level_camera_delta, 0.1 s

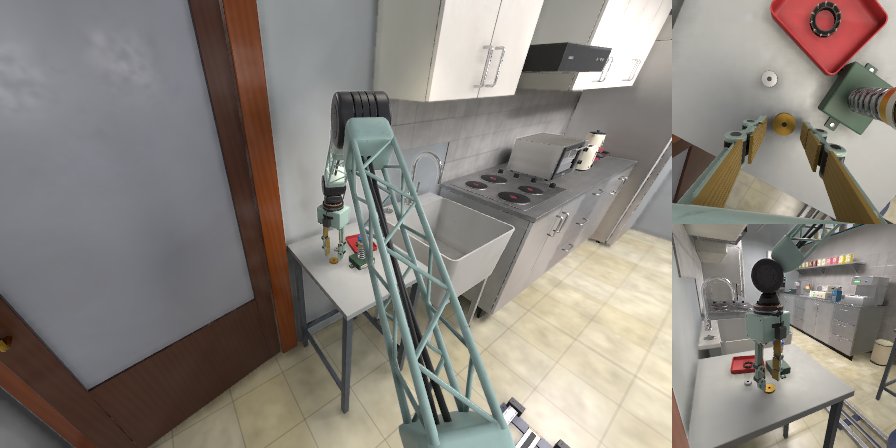R -10 729 975, 1 100 -1, 84 -1 -55, 60. Camera 780, 0 51 86, 100 0 0

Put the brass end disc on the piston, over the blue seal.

R500503500501500500500
